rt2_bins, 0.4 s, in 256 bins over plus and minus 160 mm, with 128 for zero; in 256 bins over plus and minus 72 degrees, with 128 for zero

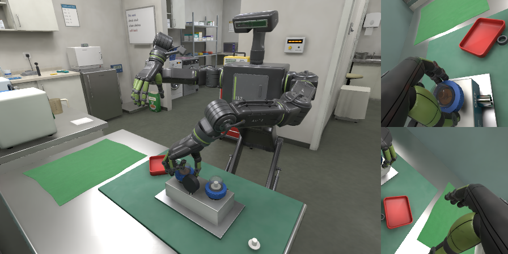R 493 -256 1079, 0 0 -100, 100 0 0, 96, tips 15 -12 123, 21 106 124, 4 106 125, -13 107 122, -28 104 102. L 633 -27 915, -1 0 -100, -31 95 1, 58, tips 15 -11 125, 23 -84 125, 7 -84 125, -9 -40 66, -22 -39 59. Camera 1070 269 1289, -78 -48 -39, -52 85 -2

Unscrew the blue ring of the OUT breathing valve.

0 128 128 128 128 128 128 0 128 128 128 128 128 128 128 128 128 128 128 128 128 128 128 128 128 128 128 128 124 162 130 107 123 127 139 127 128 138 126 128 128 126 128 128 126
